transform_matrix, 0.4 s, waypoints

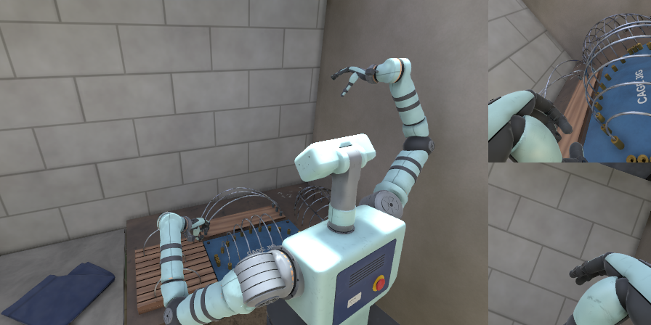R 378 -351 687, 62 35 -70, 78 -28 55, 81, tips 13 -10 103, 18 89 104, 3 90 105. L 497 193 122, 4 -30 -95, -46 84 -29, 6, tips 15 -26 91, 15 -53 92, 5 -37 62. Base. Camera -331 513 827, 78 -48 -40, -53 -85 0
right matrix: 0.006 0.783 0.623 0.378 0.893 -0.284 0.348 -0.351 0.449 0.554 -0.701 0.687; gripper: 0.081; thumb: 0.013 -0.010 0.103; index: 0.018 0.089 0.104; middle: 0.003 0.090 0.105
left matrix: -0.887 -0.460 0.038 0.497 -0.448 0.840 -0.304 0.193 0.108 -0.287 -0.952 0.122; gripper: 0.006; thumb: 0.015 -0.026 0.091; index: 0.015 -0.053 0.092; middle: 0.005 -0.037 0.062
base: 0.000 0.000 0.000

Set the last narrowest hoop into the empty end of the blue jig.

right matrix: 0.006 0.782 0.623 0.378 0.894 -0.284 0.347 -0.351 0.448 0.555 -0.701 0.687
left matrix: -0.605 -0.792 0.080 0.519 -0.787 0.580 -0.208 0.265 0.118 -0.189 -0.975 0.118; middle: 0.005 -0.036 0.062
